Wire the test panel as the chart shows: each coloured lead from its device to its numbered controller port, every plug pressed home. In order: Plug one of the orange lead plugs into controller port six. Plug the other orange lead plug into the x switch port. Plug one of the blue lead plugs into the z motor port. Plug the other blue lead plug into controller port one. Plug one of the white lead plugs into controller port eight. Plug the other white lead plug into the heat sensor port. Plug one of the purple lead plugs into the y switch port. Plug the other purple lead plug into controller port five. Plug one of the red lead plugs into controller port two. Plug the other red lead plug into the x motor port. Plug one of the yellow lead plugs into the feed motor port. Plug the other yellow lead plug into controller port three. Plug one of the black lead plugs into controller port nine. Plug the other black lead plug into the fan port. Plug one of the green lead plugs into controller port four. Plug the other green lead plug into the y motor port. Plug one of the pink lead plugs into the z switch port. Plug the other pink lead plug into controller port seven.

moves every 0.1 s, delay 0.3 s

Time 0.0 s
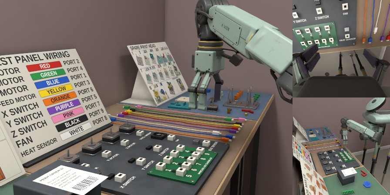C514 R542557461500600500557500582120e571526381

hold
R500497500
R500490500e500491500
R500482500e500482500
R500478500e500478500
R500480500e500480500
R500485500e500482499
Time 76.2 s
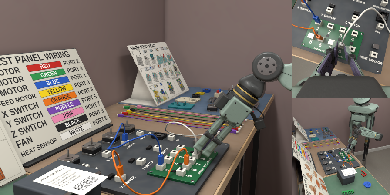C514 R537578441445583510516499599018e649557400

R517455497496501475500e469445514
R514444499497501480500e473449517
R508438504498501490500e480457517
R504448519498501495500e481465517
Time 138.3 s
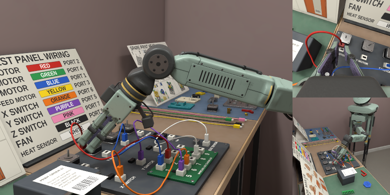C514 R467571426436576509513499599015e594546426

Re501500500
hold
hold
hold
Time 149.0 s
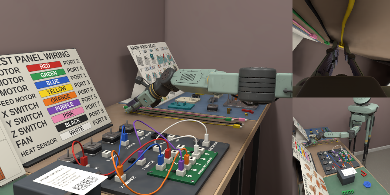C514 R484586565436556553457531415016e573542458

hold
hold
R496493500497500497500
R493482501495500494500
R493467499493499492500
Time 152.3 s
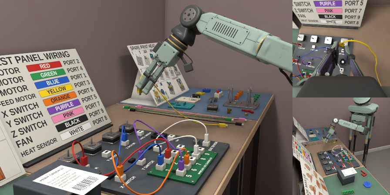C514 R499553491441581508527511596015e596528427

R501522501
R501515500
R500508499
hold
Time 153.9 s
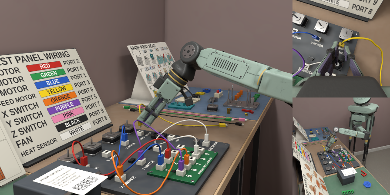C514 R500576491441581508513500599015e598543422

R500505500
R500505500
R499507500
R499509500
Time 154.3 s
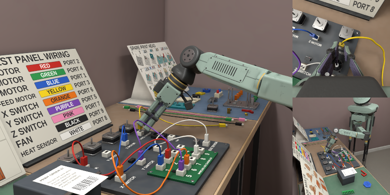C514 R500578491441580508513500599015e598545422

R498512501
R498514501e499502501
R498515501
R498513501
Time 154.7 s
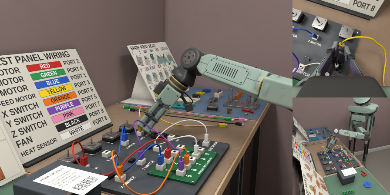C514 R500579491440580508513500599015e598546422

hold
hold
R498509501500500497500
R499505500
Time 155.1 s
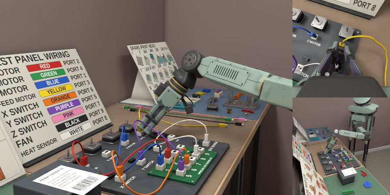C514 R500581491439579508512500599015e598547421

R499503500
R500501500
hold
hold
R500501500500500500510
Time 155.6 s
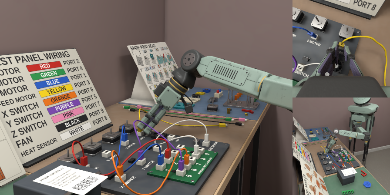C514 R500581491440580508512499599015e598546422

R500501500500500500508
hold
hold
R501497500500500497500
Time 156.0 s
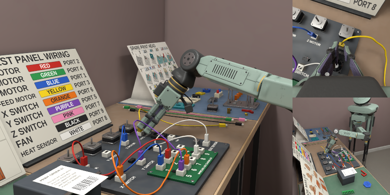C514 R500581491441580508512499599016e598546422

R504492500499500492500
R508485499498500486500
R512478498497500480500
R515470498497500476497e482466525
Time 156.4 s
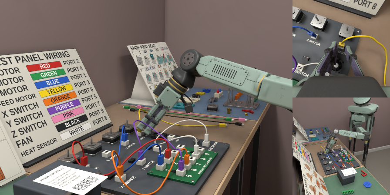C514 R500580491442581508512499599023e597546422

R517461498496500474500
R515451499497500479500
R510442500499500488500
R513445506499499495500e498468519
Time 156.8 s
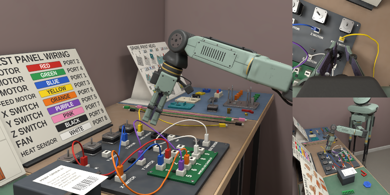C514 R505571490467594505512499599023e591535430

R524457516499498496500e502472513
R536477526498496492500e500482511
R544499533497494487500e495492512
R547514536495493482500e491496517
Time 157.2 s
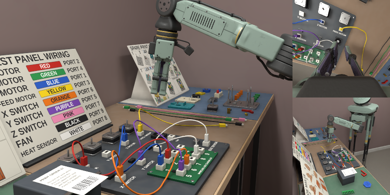C514 R511548491487599502511499599020e587521441

R549518538494491478500e490491524
R549520538492491475500e490489529
R548524537491491472500e489489533
R543532532491493472500e488495532
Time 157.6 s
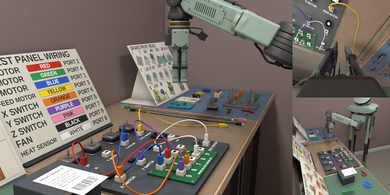C514 R529544504505600497504502600020e586515446

R537541526491495473500e485505530
R526544518492497475500e485512528
R518544511493498477500e486512529
R510536505494498482500e490508527
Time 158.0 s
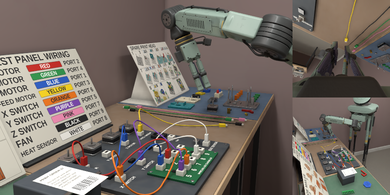C514 R549555520543589487495516599020e581511459

R505525502496499488500e494503522
R502516501498500493500e497500517
R501510500499500496500e499498511
R501505500e499499506
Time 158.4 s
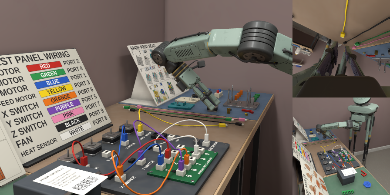C514 R558573525571568480499529596020e575516472

Re500499501
R500500500500500500500
hold
hold
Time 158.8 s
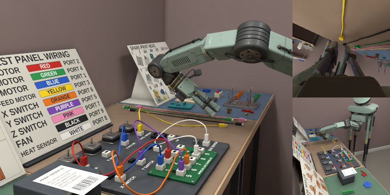C514 R559577525576561479501531595020e575515477

hold
R502503498
R505507496e499505492
R508511494e498511486
R510514493e497515483
R507514496e497514488
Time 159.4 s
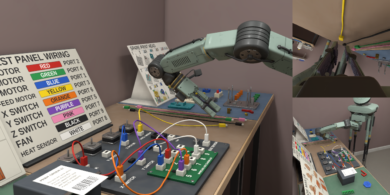C514 R559578525576561479501531595020e574516477

R504511499e497511494
R504508500e498508496
R504505499
hold
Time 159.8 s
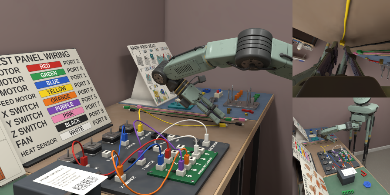C514 R563584523576561479501531595020e574521471

R500501500
R499501500500501499487
hold
R500501500500500500500
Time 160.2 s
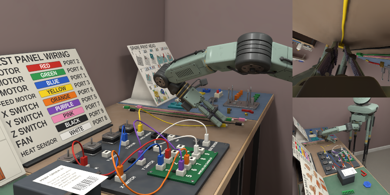C514 R564586523576561479501531595020e573523469

hold
hold
hold
hold
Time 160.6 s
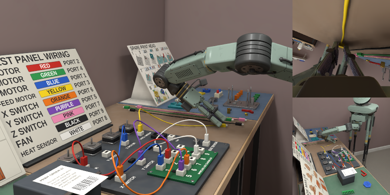C514 R564586522577560478502531595016e573523470

hold
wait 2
R500497501502500505500
R501491501504500511500
R502483500505500517500e516477476
